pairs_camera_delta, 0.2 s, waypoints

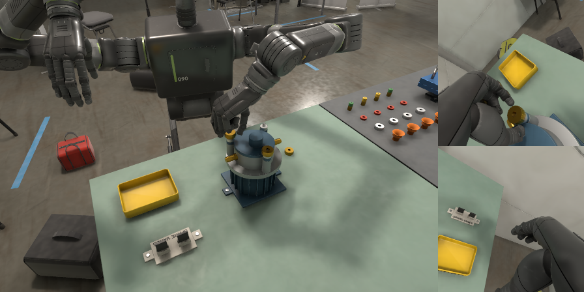R -285 -132 621, 5 76 65, 17 63 -75, 96, tips 15 -12 123, 21 106 124, 4 106 125, -13 107 122, -28 104 102. L 28 -36 712, 5 76 65, 98 -15 11, 20, tips 15 -22 125, 15 -71 125, 6 -43 73, -10 -41 64, -21 -38 58. Base. Camera 1417, -5 -76 -65

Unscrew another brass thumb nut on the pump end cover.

R: position x=+0 y=+0 z=+0 thumb thumb_x=+0 thumb_y=+0 thumb_z=+0 | L: position x=+0 y=+0 z=+0 rotation rx=+0.0 ry=-0.9 rz=-0.8 grip=-12 thumb thumb_x=+1 thumb_y=-10 thumb_z=+0 index index_x=+0 index_y=+9 index_z=+0 middle middle_x=+0 middle_y=+0 middle_z=+1 ring ring_x=+0 ring_y=+0 ring_z=+1 little little_x=+0 little_y=-1 little_z=+1 | base forward=+0 left=+0 turn_left=+0.0
